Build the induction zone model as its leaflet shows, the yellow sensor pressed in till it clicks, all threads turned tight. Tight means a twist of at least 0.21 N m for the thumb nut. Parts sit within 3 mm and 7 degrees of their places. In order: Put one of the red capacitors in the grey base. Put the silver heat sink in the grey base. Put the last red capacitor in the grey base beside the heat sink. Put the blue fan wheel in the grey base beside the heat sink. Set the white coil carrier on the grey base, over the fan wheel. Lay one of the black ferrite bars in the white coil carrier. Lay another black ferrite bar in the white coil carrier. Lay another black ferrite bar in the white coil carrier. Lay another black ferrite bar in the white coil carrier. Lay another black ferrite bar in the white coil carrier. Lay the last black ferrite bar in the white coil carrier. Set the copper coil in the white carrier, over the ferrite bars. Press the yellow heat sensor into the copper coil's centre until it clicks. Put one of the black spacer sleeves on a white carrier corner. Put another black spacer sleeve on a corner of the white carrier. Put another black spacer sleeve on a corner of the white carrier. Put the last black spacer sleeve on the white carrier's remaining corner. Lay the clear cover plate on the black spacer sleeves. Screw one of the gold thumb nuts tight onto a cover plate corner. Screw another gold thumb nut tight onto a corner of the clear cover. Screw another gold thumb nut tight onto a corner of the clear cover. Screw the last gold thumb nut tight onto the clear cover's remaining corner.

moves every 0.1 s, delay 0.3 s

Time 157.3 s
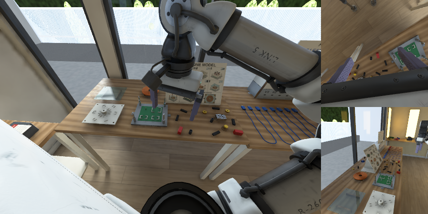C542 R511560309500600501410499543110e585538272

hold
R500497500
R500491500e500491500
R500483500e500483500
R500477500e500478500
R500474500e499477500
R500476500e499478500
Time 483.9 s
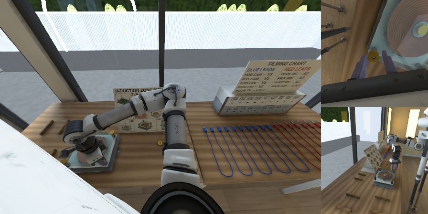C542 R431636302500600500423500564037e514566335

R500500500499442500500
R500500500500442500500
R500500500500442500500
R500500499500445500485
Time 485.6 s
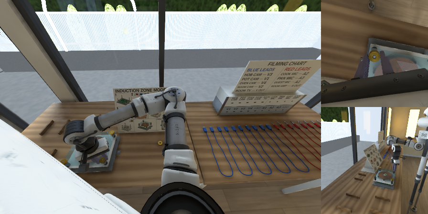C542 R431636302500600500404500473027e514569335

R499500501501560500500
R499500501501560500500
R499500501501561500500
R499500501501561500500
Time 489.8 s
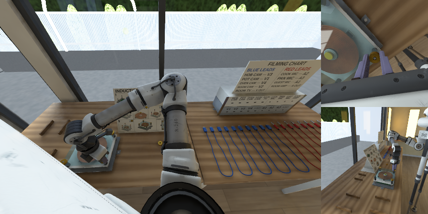C542 R431636302500600500590500456035e513554332

R500497501500500500508
R502490501500499500500
R511490505500493500500
R525497512500484500500
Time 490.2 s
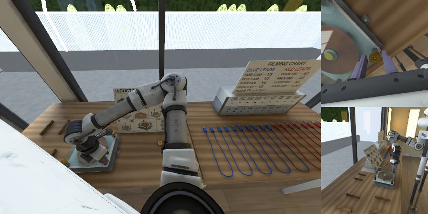C542 R431636302500600500590500456045e513554332

R536505518499477500500
R543508520499472500500
R545508521500471500500
R546507522500470500500
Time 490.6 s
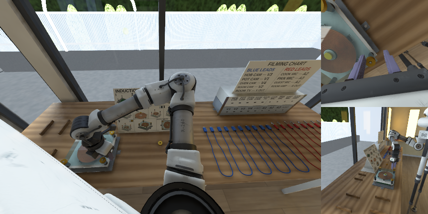C542 R441634307500600500597500475045e525554331

R546508522500470500500
R546508522500470500500
R546508522500470500500
R546508522500470500500
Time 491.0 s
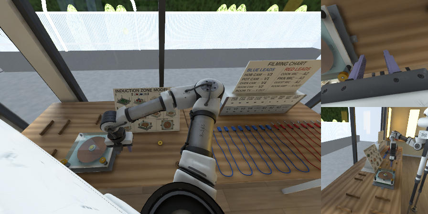C542 R460638317500600500598500519045e547558325

R545508522500470500500
R545508523500470500500
R544507522500471500500
R541507520500473500500
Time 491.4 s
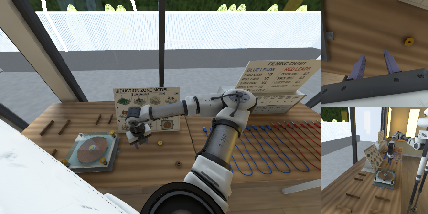C542 R480641326500600500581500559045e566561313

R533506516500478500500
R524504512500485500500
R514502507500491500500
hold
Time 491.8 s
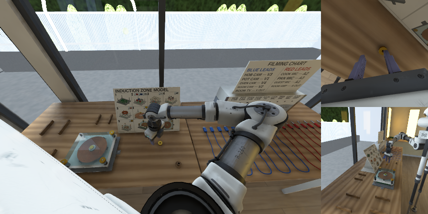C542 R498644335500600500550500587045e578563302

R501500500500499499500
hold
hold
R499506500
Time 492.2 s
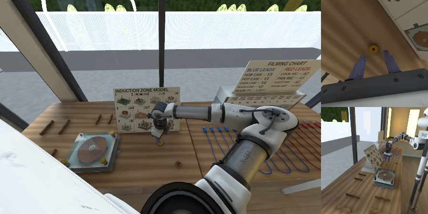C542 R501645337500600500545500589045e580563300

R499513499
R500521498
R500526497
R500523498
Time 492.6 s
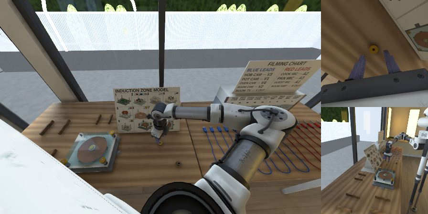C542 R501647337501600500545500589045e579565301

R500517499500500500460
R500509500500500501460
R500503500500500501460
hold
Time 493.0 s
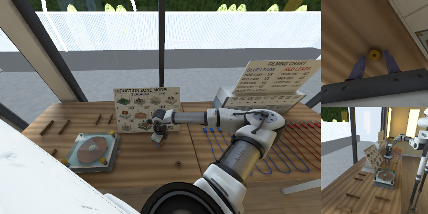C542 R501657336501600500545500589045e579570302

R500500500500500500468
hold
hold
hold
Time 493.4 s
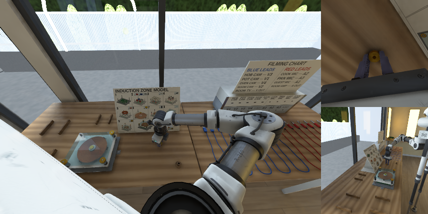C542 R501658336500600500545501589025e579570302

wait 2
R498492500500498499500
R493484500500495499500
R477482501500487500500
R461484502500478501500
R451484503500472500500
R447483503500470500500
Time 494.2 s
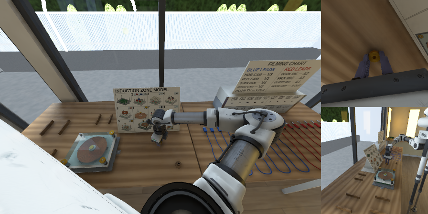C542 R499653336501600500540500592025e576568305

R446482503500469500500
R446482503500469501500
R446483503500469501500
R446483503500469501500
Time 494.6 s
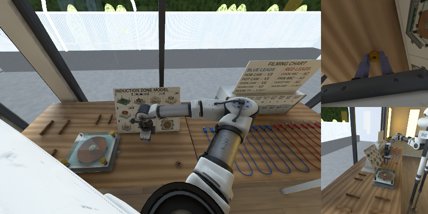C542 R477646337501600500500500600025e560566319

R446483503500468500500
R446482503500468500500
R446482503500469501500
R445483503500469501500
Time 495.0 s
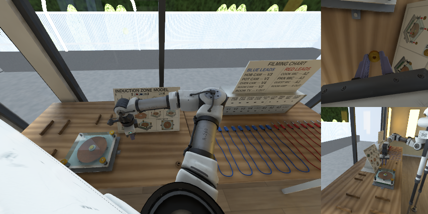C542 R454639338500600500454500589025e539565330

R445485502500469501500
R445487502501469501500
R444490503501468501500
R443492503500468500500
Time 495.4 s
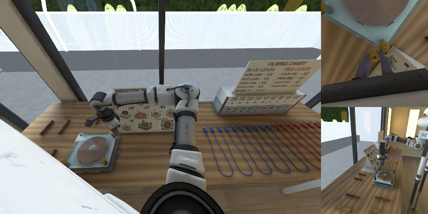C542 R430631339500600499419501559025e517565334

R443495503500468500500
R444498503501469501500
R447500504501471501500
R452501503501473501500
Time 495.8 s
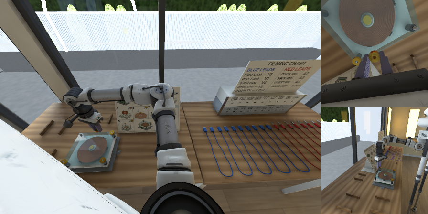C542 R406627340501600499401501515025e493567333

R466505502501481501500
R482508502501490500500
R493506502500496500500
hold
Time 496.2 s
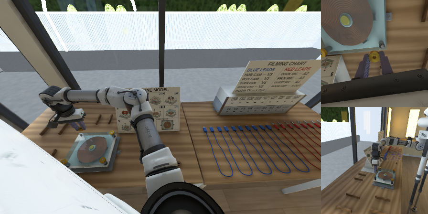C542 R385627340500600500403500474025e473570327

hold
R501500500
hold
R501502499
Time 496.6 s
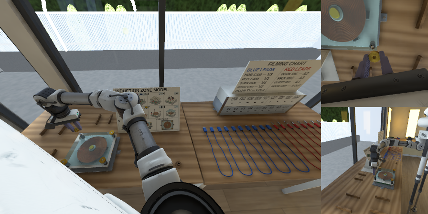C542 R382629341500600500405500468025e470571327

R502504498
R502505497
R502504497
R502504497
